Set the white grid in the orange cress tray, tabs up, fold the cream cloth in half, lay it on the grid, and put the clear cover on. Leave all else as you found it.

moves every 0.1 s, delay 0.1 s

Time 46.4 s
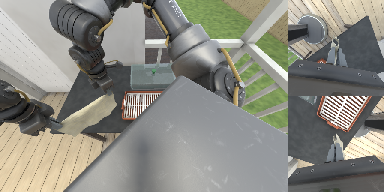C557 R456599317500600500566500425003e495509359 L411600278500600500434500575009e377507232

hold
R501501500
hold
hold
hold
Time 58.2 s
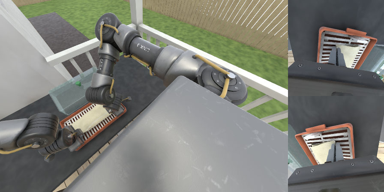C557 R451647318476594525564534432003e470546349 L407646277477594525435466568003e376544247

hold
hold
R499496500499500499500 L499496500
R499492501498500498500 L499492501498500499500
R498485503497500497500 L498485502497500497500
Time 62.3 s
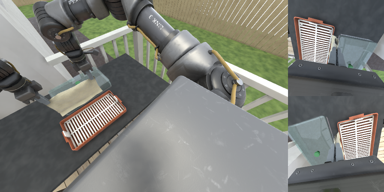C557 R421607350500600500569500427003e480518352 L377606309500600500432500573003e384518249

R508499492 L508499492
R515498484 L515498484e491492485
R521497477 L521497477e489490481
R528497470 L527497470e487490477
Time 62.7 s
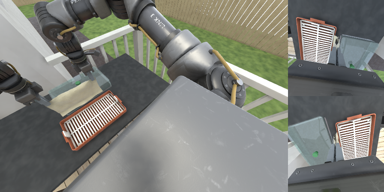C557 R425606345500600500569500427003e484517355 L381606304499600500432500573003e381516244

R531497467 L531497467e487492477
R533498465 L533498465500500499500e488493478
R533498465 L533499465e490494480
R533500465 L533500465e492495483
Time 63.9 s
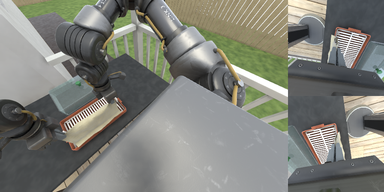C557 R460607308499600500569501427003e487513356 L416607267500600501432499573003e374511231

R510512489 L511511489
R506514493 L507513494
R502514497500500499500 L503515497
R499514502499500499500 L498515502499500499500
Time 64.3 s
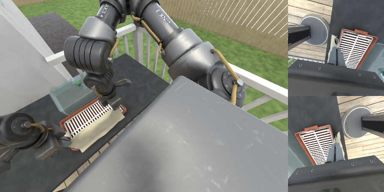C557 R464612304500600500569500427003e483517355 L420612263500600500432500573003e374515234

R495514506499500499500 L494514506
R490512511498500498500 L489512511498500498500
R486510515498500498500 L486510514498500498500
R484508518497500497500 L484508517497500497500
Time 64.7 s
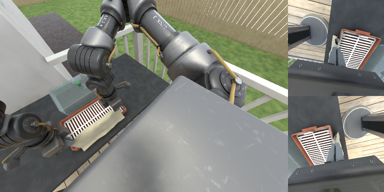C557 R461617307502600498569497427003e484523358 L417618266502600498432503573003e372521234

R483508519497500497500 L483508518497500497500e500505502
R482509519496500497500 L482509519496500497500e500507504
R482511519496500497500 L482510519497500497500e500510505
R482513519496500497500 L482512519497500497500
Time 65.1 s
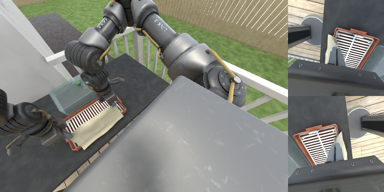C557 R454621314506600493568491428003e486528361 L410621273506600493432509573003e372524236

R482514519497500497500 L482514519497500497500
R483515518497500497500e495510499 L483516519496500497500
R483516518497500497500e493509497 L483516518496500497500
R484517518497500497500 L484517518497500497500
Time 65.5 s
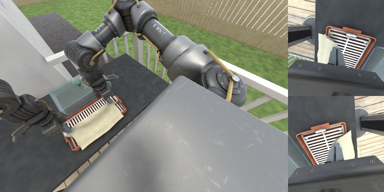C557 R447627322511599488568484428003e485532361 L403627281511599488432516572003e373530240

R484518517497500497500 L484518517497499497500
R484518517497500497500 L484518517497500497500
R485519516497500497500 L484519516497500497500
R485518515497500498500 L486518516498500498500
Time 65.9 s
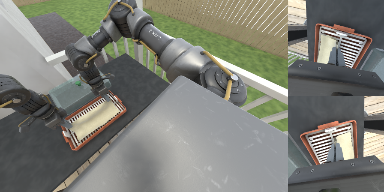C557 R441634329516597484567477429003e480538359 L397634288516597484433523571003e376536247

R487518514498500498500 L487518515498500498500
R487517513498501498500 L488517513498500498500
R489516512498501498500 L488516512498500498500
R490515511 L489515511
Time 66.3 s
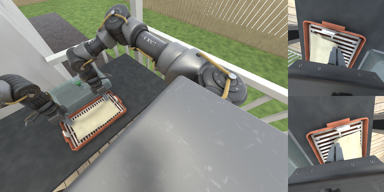C557 R435641334519596480566472430003e475544355 L392641293519596480434527570003e381543253

R492513509499500499500 L491513510499500499500
R493509507 L494509506
R496506504 L496505504
L498503502
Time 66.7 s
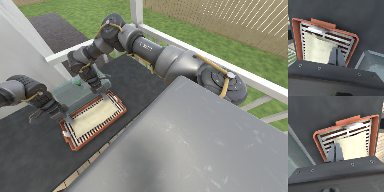C557 R432646338520596478565470430003e472547352 L388646296521596479435529570003e385547257

hold
hold
hold
R499500500500500500519 L500499500500500500519
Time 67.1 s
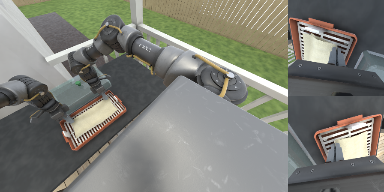C557 R432646338520596479565471430003e472548352 L388646297520596479435529570003e385548258

hold
R500500500 L500500499
hold
R500497500 L500498500
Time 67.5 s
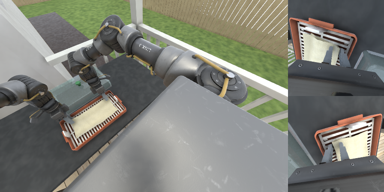C557 R432646338520596479565471430022e472548352 L388646297520596479435529570022e385548258

R499494501 L500494501
R499488502 L499488502
R498481502 L498481502
R497475503500499500505 L497475502500500500503
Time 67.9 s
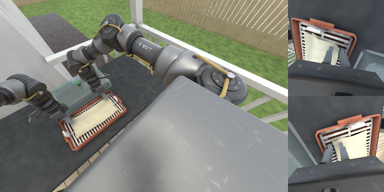C557 R431643338520596479565471430022e472545352 L388643297520596479435529570022e385545257

R495471504500497501500 L495470501
R491472506500493503512 L493470497500500501508
R486476507500488505500 L490473490501500501500
R481482509500481508507e495479491 L487478482502500502505
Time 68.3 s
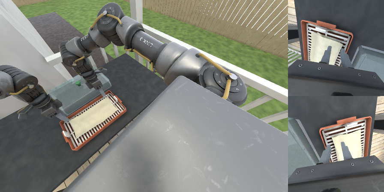C557 R428632340519596480570473434034e472537351 L385632297519596479434528570030e383536254

R477488510501475511500 L484482475503500503500
R474491511502470513507 L483484470503500503505
R473493512503468514500 L483485468504500503500
R472493512503467513507e496497495 L483486468503500503505
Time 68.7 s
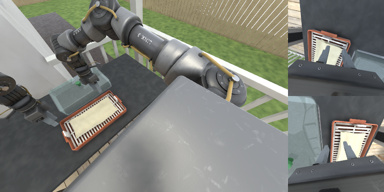C557 R419628345510599486592486464048e470531347 L379625287516597483433523571040e373529241

R472494513504467513500e496501496 L482486468503500503500
R472494512505467512506e495501495 L482486468503500503505
R472494513507467511500e496501495 L482486467504500503500
R472492511508468510500e495500494 L482485468504500504500
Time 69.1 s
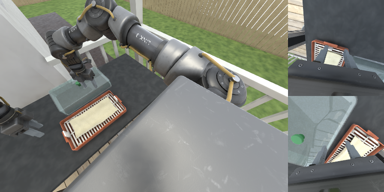C557 R408625349498600494600503508061e468531345 L372619274511599488432516572050e366524224

R473493511509468510500e495502495 L482486467503500504500
R472492513510467509500e495501494 L482485468503500503500
R472494513510467509500e495504495 L483486469503500503500
R472493512511467508500e494504494 L482486469503500503500
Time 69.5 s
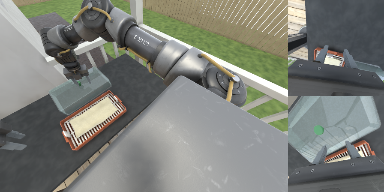C557 R397622354486599502585511552061e465532342 L365614261507600493432509573050e362519207

R472493512512468507500e496504495 L482486468503500503500
R474492511513470507500e494504494 L483486469503500503500
R476493510512473506500e496506496 L485488472503500503500
R481494508510478504500e497506497 L489490478502500503500
